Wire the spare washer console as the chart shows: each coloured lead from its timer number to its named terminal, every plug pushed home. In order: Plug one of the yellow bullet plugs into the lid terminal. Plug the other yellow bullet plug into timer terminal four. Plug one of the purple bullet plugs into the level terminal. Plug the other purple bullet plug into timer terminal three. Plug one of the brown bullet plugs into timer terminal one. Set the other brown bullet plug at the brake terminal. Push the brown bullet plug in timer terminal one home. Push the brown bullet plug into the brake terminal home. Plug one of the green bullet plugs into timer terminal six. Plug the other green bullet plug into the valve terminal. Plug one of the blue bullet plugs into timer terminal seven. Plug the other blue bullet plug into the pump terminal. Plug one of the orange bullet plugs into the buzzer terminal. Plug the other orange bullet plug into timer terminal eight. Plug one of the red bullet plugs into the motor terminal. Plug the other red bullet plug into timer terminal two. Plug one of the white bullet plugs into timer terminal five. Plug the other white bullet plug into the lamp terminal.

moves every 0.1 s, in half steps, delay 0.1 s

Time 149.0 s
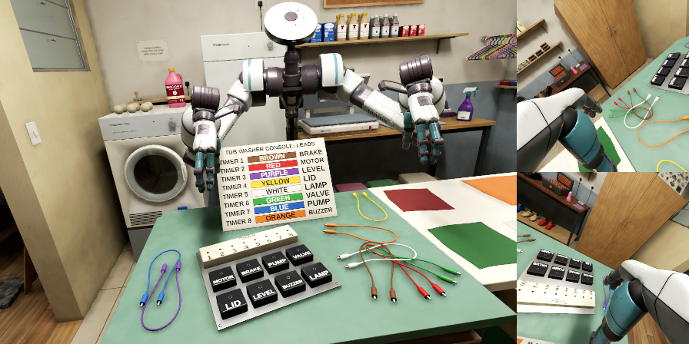C521 R458577451500600499493499400119t521486652i530630654m506630655e424594559 L613569455500600500508500600119t521514652i530370654m506370654e673579556

hold
B501499501
B503495503
B505489505
B508483508
B511479510
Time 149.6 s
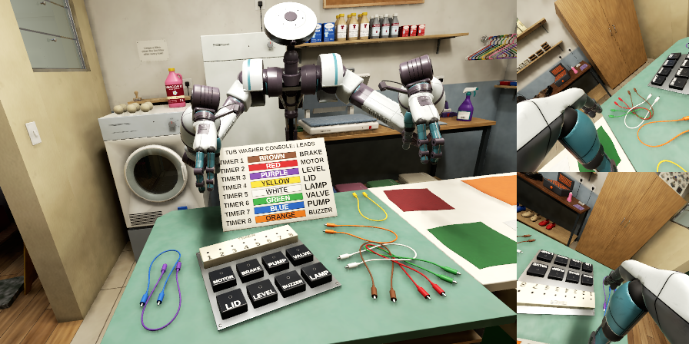C521 R458577449500600499494499400119t521486652i530630654m506630655e422594558 L613569455500600500507500600119t521514652i530370654m506370654e671579556

B513475513
B514471515
B516468516
B517466517
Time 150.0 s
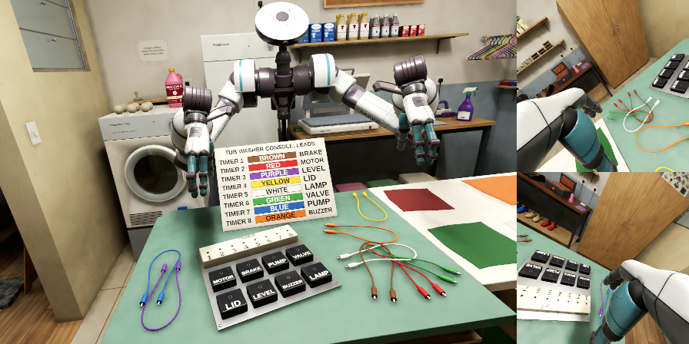C521 R454577441500600499498499400119t521486652i530630654m506630655e414594549 L608569453500600500503500600119t521514652i530370654m506370654e663579556

B518465518
B519464519
B519464518
B518465518
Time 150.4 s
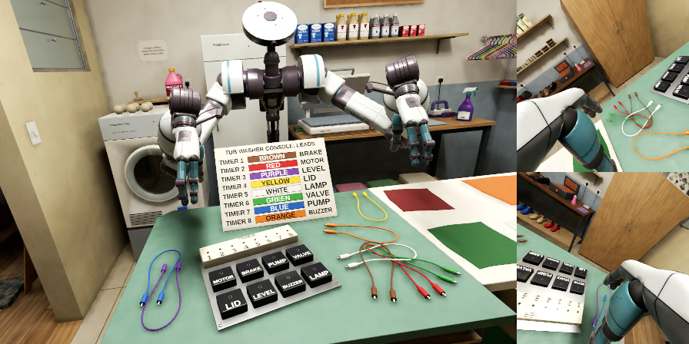C521 R449577430500600499503499400119t521486652i530630654m506630655e404594535 L602569450500600500498500600119t521514652i530370654m506370654e652579556

B517466517
B516469516
B514473514
B512477512
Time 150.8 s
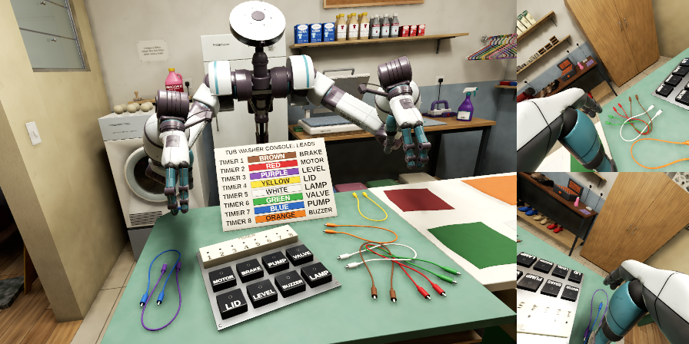C521 R444577419500600499508499400119t521486652i530630654m506630655e394594521 L597569447500600500493500600119t521514652i530370654m506370654e641579555

B509481510
B507485507
B505490505
hold
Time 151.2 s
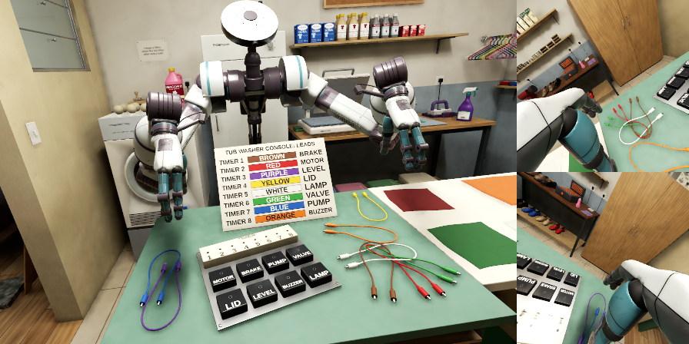C521 R443578412500600500511499401119t521486652i530630654m506630655e389594513 L594569445500600500489500599119t521514652i530370654m506370654e634579554

hold
hold
hold
hold
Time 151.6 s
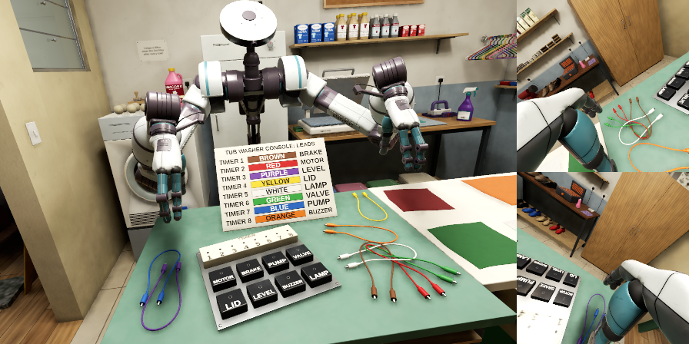C521 R443577412500600499512499401119t521486652i530630654m506630655e389594512 L594569445500600500489500599119t521514652i530370654m506370654e634579554

hold
hold
hold
hold
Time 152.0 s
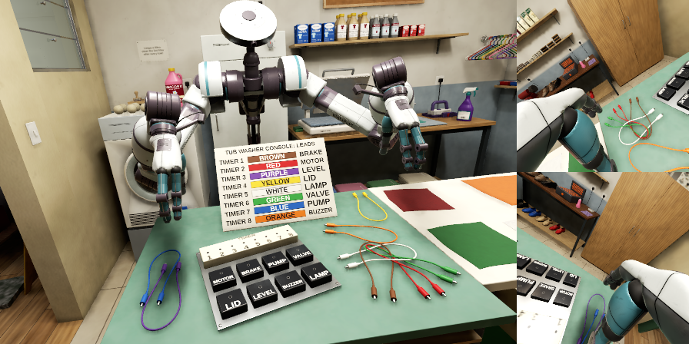C521 R442577411500600499512499401119t521486652i530630654m506630655e388594512 L593569445500600500489500599119t521514652i530370654m506370654e634579554

Lm500501500
Li498500500m500515501
Li495500500m500553484
Li493500499m502569455
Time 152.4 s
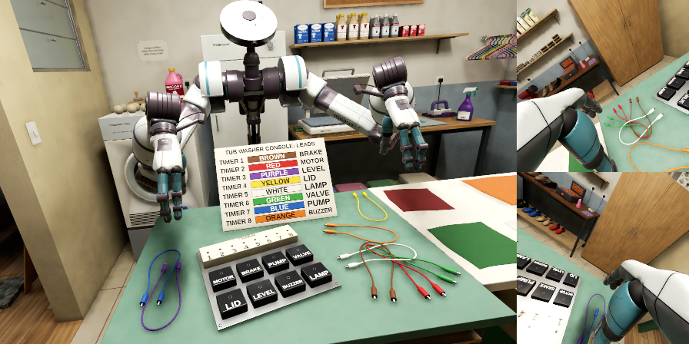C521 R443577412500600499512499401119t521486652i530630654m506630655e388594512 L594569445500600500489500599119t521514652i529370654m506374655e634579554

Li494500499m503553446
Lm502522461
hold
Lm500502492
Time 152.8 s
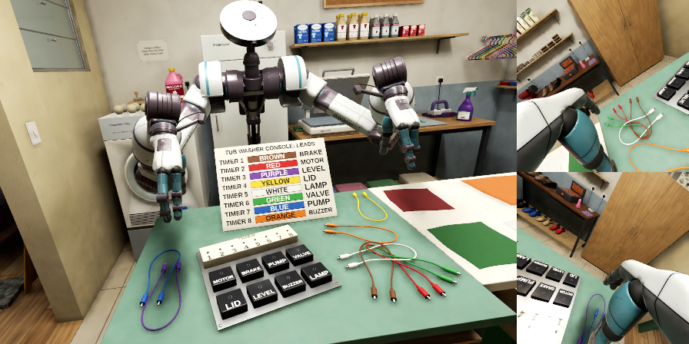C521 R443577412500600499512499401119t521486652i530630654m506630655e388594512 L594569445500600500489500599085t521514652i522371653m508445600e634579554

Lm500500494
hold
L500502504500502500500t500497501i500511502
L499504510500508500500t500493501i500514502
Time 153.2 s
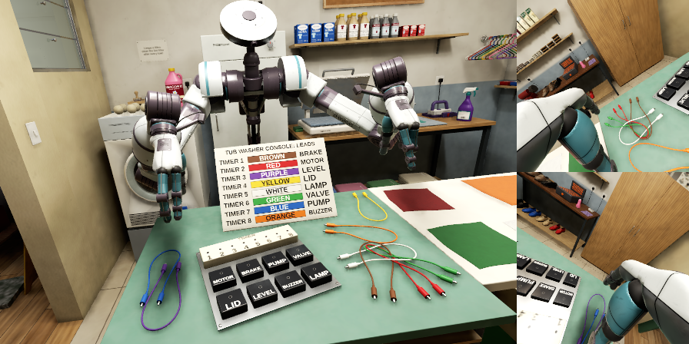C521 R442577412500600499512499401119t521486652i530630654m506630655e388594512 L593569445500600500489500599085t521514652i522371653m508446593e634579554

L499510520500516500500t500491501i500515501
L500514528500522500500t500490500i500511500
L500516536500526500500t500490500i500510500
L500520544500532500500t500489500i500510495
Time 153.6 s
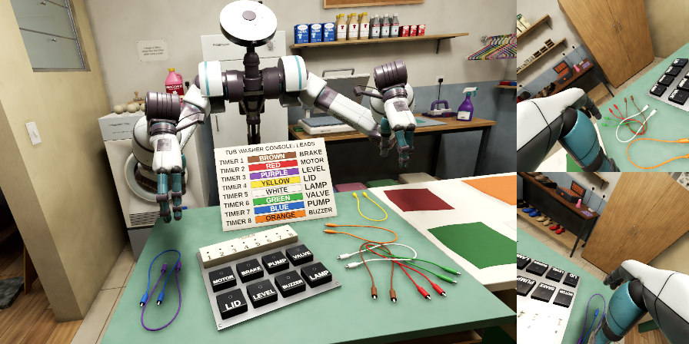C521 R442577411500600499512499401119t521486652i530630654m506630655e388594512 L593571449500600500500500600067t522504653i522388654m508446593e636580559

L497524548500538502500t500489500i501511490
L499528554500542502500t500490499i502510485
L499528556500544500500t500490494i502509486
L499528558502546500500t502489486i502509491
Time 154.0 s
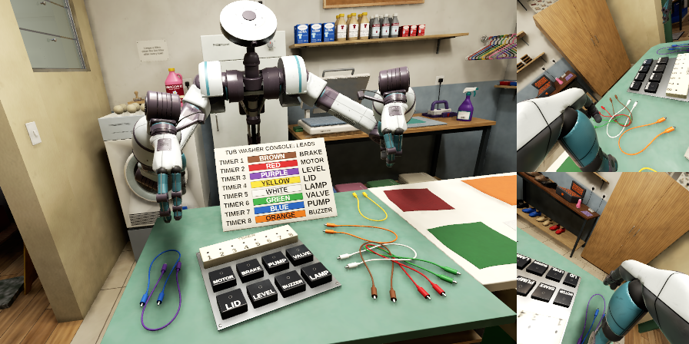C521 R442577411500600499512499401119t521486652i530630654m506630655e388594512 L593577461501600499531500595043t522489653i524405641m508446593e642580575

L497530558502546502500t502489481i501504496
L497532556502544502500t501492486i500503499
L499532556502544502500i500502500
L497532558502544502500t500497498e506504542
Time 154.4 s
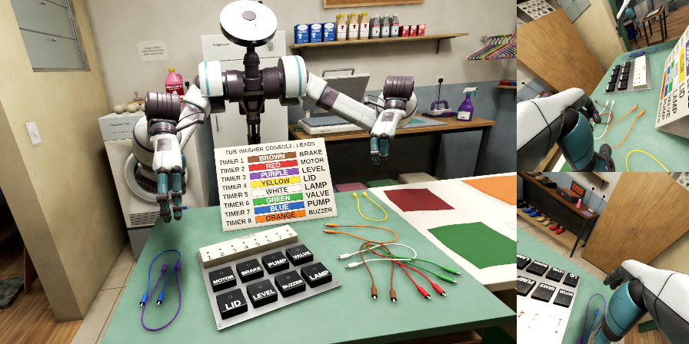C521 R443577412500600499512499401119t521486652i530630654m506630655e388594512 L592582472501600499557500582028t524476635i525411635m508446593e645579584

L497536558502544500500t500498500e502506538
L497540558502546500500t500498500
L499540556502546500500
L499544556502544500500t500498499i500503499m500500499
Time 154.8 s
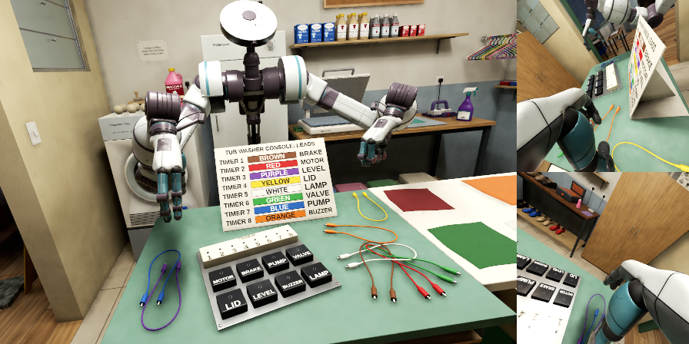C521 R442577412500600499512499401119t521486652i530630654m506630655e388594512 L591590484500600499581500558023t524473633i525413635m508446593e646580594

L497548556502544500500t500498500i500499500m501500500
L497552558504544500500i500499500m500500501
L499558554504542500500m500500501
L499564548502538500500
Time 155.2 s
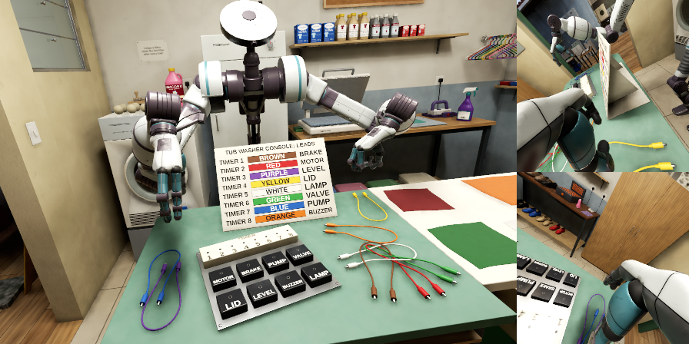C521 R443577412500600499512499401119t521486652i530630654m506630655e388594512 L591601498500600499597500525021t524471633i525413635m508446593e646581603

L498570542502532500500
L498570534502526498500e489520517
L499568524502520498500
L499564514502512500500
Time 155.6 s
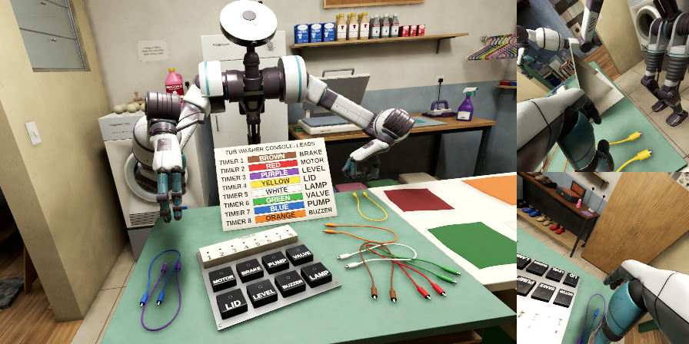C521 R443577412500600499512499401119t521486652i530630654m506630655e388594512 L591614506500600499600500504021t524470633i525413635m508446593e645584607

L500552506
L500540502
L500528500
L500520500
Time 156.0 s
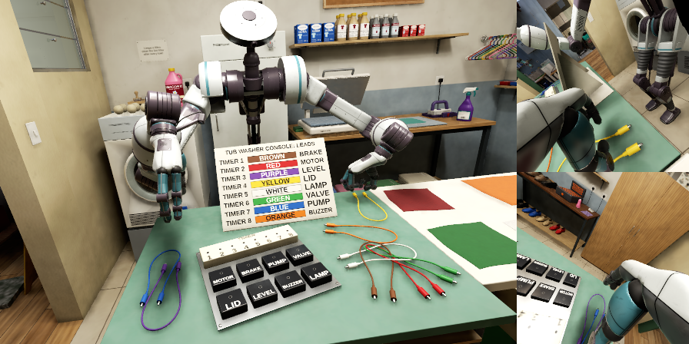C521 R443577412500600499512499401119t521486652i530630654m506630655e388594512 L591626508500600500600500499021t524470633i525413635m508446593e642587609

L500514500
L500510500
L500506500
hold
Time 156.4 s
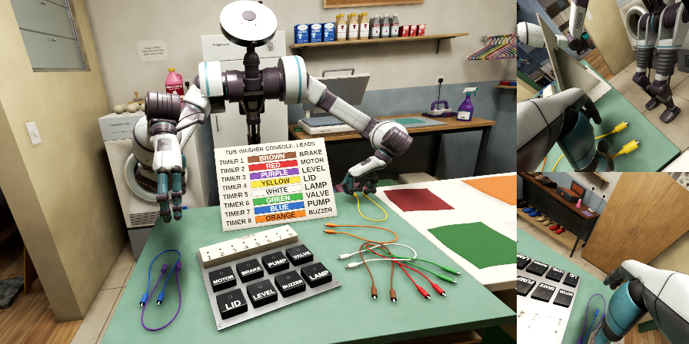C521 R442577412500600499512499401119t521486652i530630654m506630655e389594512 L591629507500600500600500499021t524470633i525413635m508446593e642588609

hold
L500502502t500498500i500501500
L498506504t500495500i500505500
L498508504
L498510504i500505500
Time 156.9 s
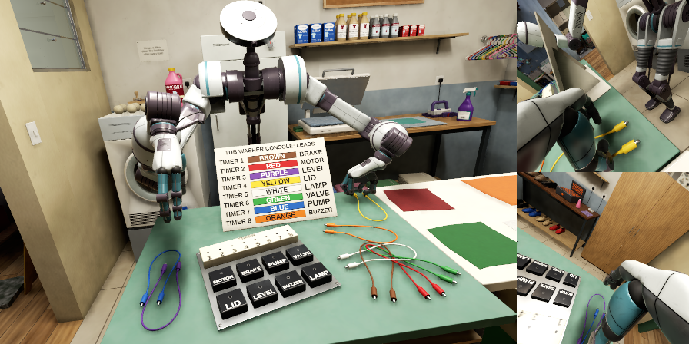C521 R442577412500600499512499401119t521486652i530630654m506630655e389594512 L591630508500600500600500499018t524469633i525414635m508446593e642588610

L500510504i500503500
L500510504t500499500
L500510502t500503500
L498512500t501498499i501505499m500500498
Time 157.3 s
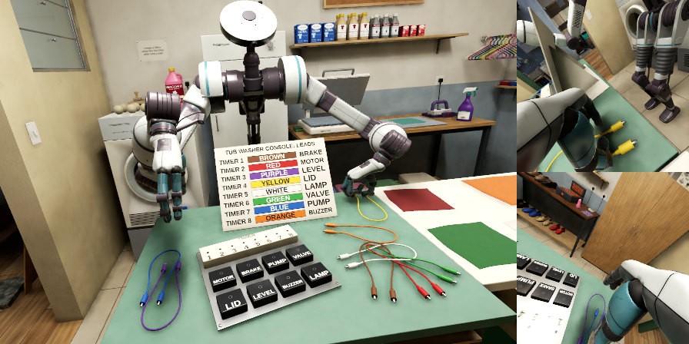C521 R443577412500600499512499401119t521486652i530630654m506630655e389594512 L590632509500600500600500499013t524465633i526419635m508446593e641589611

L500512500t500499500i500501500m501500500
L500512500t500497499i500502499m500500499
L500512500t500499501i500498501m500500501
L500512500
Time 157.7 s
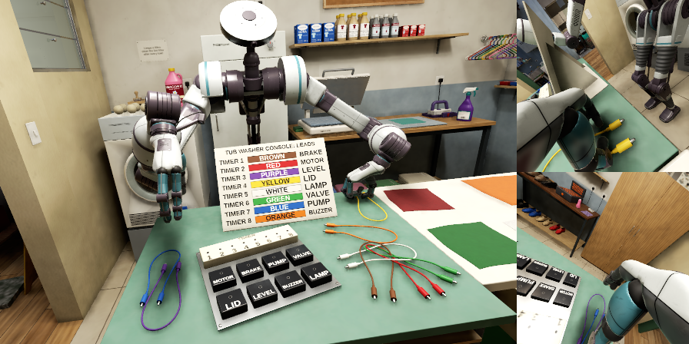C521 R443577412500600499512499401119t521486652i530630654m506630655e389594512 L590634509500600500600500499011t524464633i526421635m509446592e641590611

L500510500
L502510500
L500500500i499498501
Lt500501500
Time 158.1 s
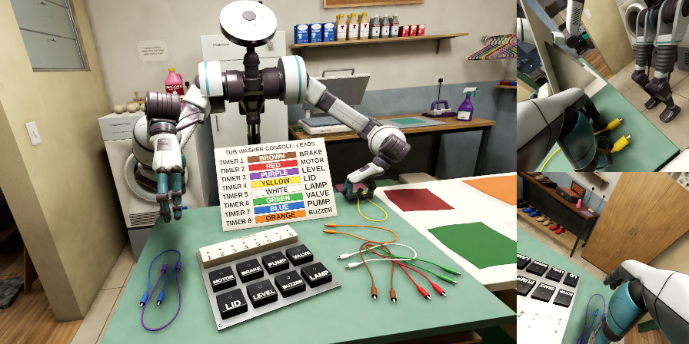C521 R442577412500600499512499401119t521486652i530630654m506630655e388594512 L590636509500600500600500499010t524464633i527421634m509446593e640590611

Li499498501
hold
hold
hold
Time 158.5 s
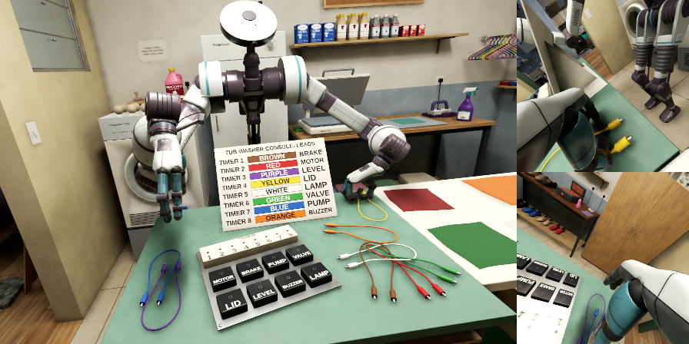C521 R443577412500600499512499401119t521486652i530630654m506630655e389594512 L590635509500600500600500499011t524464633i526420635m509446593e640590611

L501502512i499498501
L503502522
L501502526
L501502526
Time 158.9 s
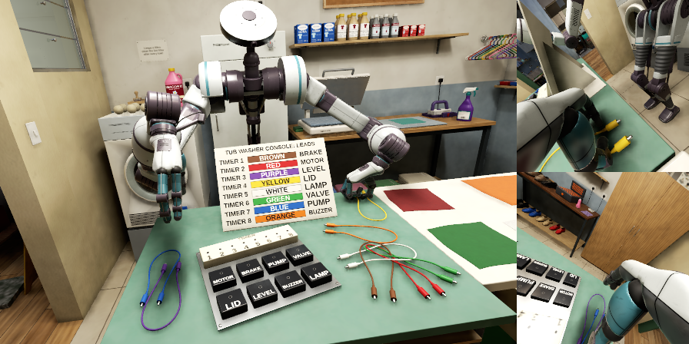C521 R442577411500600499512499401119t521486652i530630654m506630655e389594512 L590635511500600500600500499012t524465633i526419635m509446593e641589613

L501502526500500498500
L501502524
L499502516
Li500500501
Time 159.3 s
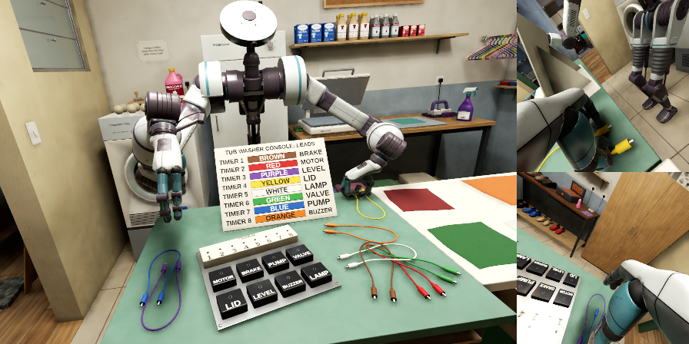C521 R442577412500600499512499401119t521486652i530630654m506630655e388594512 L590635516500600500600500499012t524465633i526419635m509446593e642587619

hold
hold
Lt500497500i500503500
Lt500495500i501505500
